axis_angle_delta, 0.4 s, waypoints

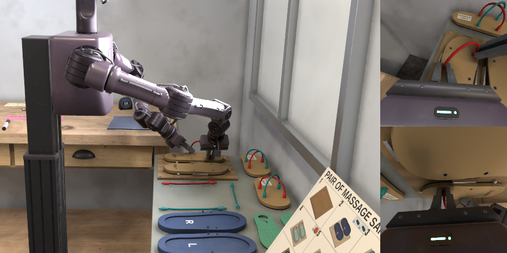R 522 154 46, -5 60 -80, -100 -8 -1, 11. L 448 236 44, 73 20 -65, 24 -97 -3, 10. Base. Camera 278 -1625 657, 8 96 -26, 100 -8 4

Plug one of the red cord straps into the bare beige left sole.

right position: 0.0 0.1 0.4; rotation: -0.94 0.35 -0.04 1.9; gripper: 0.0
left position: 0.0 -0.1 0.3; rotation: -0.01 0.93 -0.37 1.6; gripper: 0.1
base: 0.0 0.0 0.0
